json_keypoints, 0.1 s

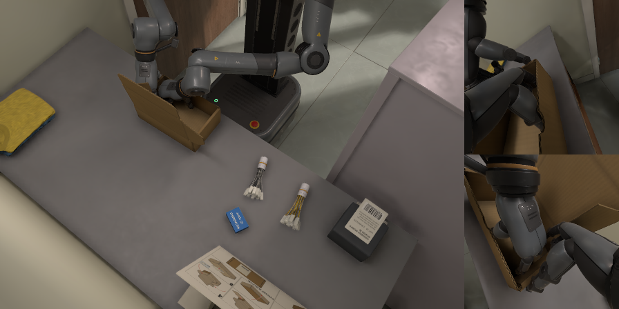R 552 -48 66, -7 -7 -99, 85 52 -10, 68, tips 15 -10 121, 29 105 124, 6 44 75, -13 40 67. L 510 -8 16, -3 -5 -100, -28 96 -4, 65, tips 18 14 121, 28 -92 126, 6 -44 75, -13 -40 67. Base. Camera 1024 599 1146, -37 -25 -89, -59 81 1
{"right": {"points": [560.9, -39.0, 184.9, 514.7, -70.4, 69.9, 589.4, -24.8, 61.1], "thumb": [15.1, -9.8, 121.5], "index": [29.0, 105.5, 123.6], "middle": [5.6, 43.7, 74.8], "ring": [-13.1, 40.4, 66.7]}, "left": {"points": [513.7, -1.3, 135.9, 498.2, 33.3, 14.3, 522.0, -48.7, 17.9], "thumb": [17.5, 14.2, 121.4], "index": [27.6, -91.8, 126.4], "middle": [5.6, -43.6, 75.1], "ring": [-13.1, -40.4, 66.7]}, "base": [0.0, 0.0, 0.000]}

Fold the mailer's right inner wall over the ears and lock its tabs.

{"right": {"points": [563.4, -44.9, 193.2, 523.2, -70.8, 77.6, 583.8, -35.0, 70.2], "thumb": [18.0, 2.6, 124.0], "index": [27.5, 91.9, 124.6], "middle": [5.6, 44.3, 74.8], "ring": [-13.1, 40.5, 66.7]}, "left": {"points": [513.4, -4.9, 120.8, 495.7, 35.6, 0.7, 520.3, -49.7, 1.2], "thumb": [16.6, 11.8, 122.4], "index": [28.6, -104.5, 123.5], "middle": [5.6, -43.7, 75.2], "ring": [-13.1, -40.3, 67.1]}}
